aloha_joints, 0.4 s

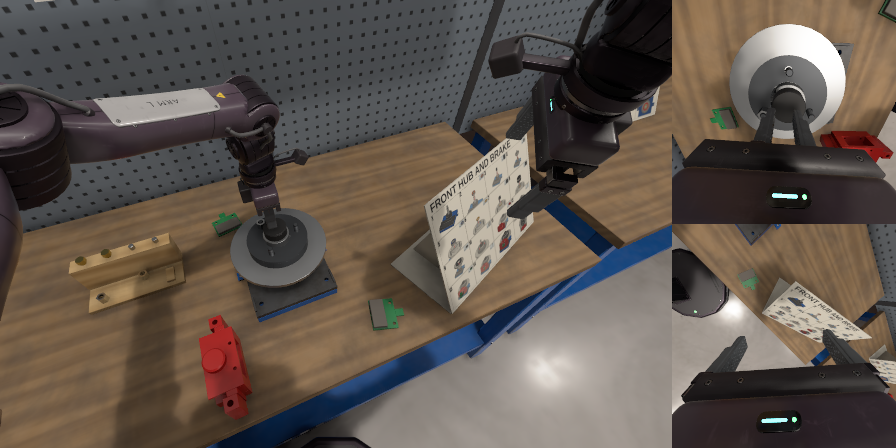R joints 154 52 -123 121 -82 27 -107, 444 -235 454, 29 0 -96, 94 -19 28, 110. L joints 98 18 -118 65 -70 17 -112, 596 148 180, 0 0 -100, -94 -34 0, 25. Torso joints 864. Base. Head 0 50. Camera 134 -1 720, 63 0 -77, 0 -100 0
[1.719, 0.317, -2.057, 1.140, -1.221, 0.304, -1.955, 0.23, 2.692, 0.910, -2.139, 2.106, -1.433, 0.466, -1.862, 1.00, 0.864, 0.000, 0.000, 0.000, -0.001, 0.879]

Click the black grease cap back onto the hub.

[1.686, 0.315, -2.034, 1.141, -1.220, 0.271, -1.838, 0.23, 2.692, 0.910, -2.139, 2.106, -1.432, 0.466, -1.862, 1.00, 0.864, 0.000, 0.000, 0.001, 0.000, 0.879]
